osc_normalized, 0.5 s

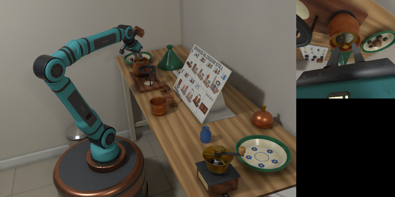R 366 300 154, 33 32 -89, -70 72 0, 36. Camera 236 -1487 872, 8 86 -50, 99 -14 -9

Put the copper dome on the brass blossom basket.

[0.126, -0.523, 0.184, 0.010, -0.033, -0.079, 0.02]
